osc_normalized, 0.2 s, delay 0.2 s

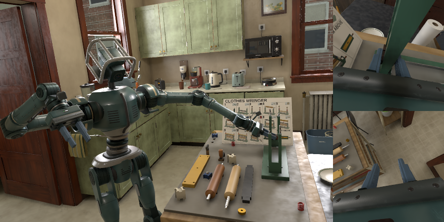R 531 -385 388, 62 17 -76, 26 -97 0, 45. L 588 678 104, 77 46 -45, 51 -86 -1, 29. Base. Camera 1371 -654 655, -78 59 -23, 62 78 -10

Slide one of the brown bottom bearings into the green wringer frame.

[0.000, 0.000, 0.000, 0.000, 0.000, 0.000, 0.18, -0.001, 0.000, -0.003, 0.000, 0.000, 0.000, 0.18, 0.000, 0.000, 0.000]
